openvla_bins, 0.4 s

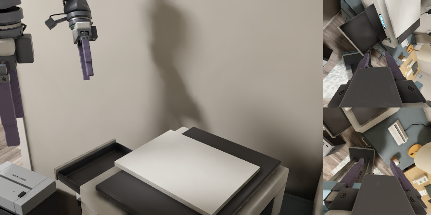R -226 24 523, -2 90 43, 29 41 -86, 80. L -208 -95 957, 16 99 -6, 38 -11 -92, 48. Camera 673, 2 -91 -42

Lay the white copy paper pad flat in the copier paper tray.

128 128 128 128 128 128 255 165 165 133 84 123 97 118
